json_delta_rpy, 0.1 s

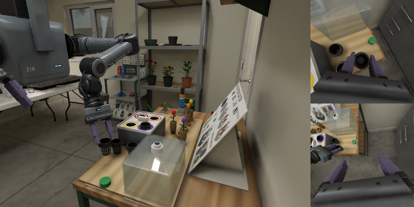R 383 -334 286, 44 21 -87, 16 -98 -15, 94. L 467 -105 111, 48 -31 -82, -56 -83 -1, 42. Base. Camera 850 -554 436, -36 88 -32, 93 38 0

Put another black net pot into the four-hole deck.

{"left": {"position": {"x": 0.5, "y": 10.8, "z": 17.9}, "rotation": {"roll": -0.1, "pitch": 0.0, "yaw": 0.5}, "grip": 0.36}}
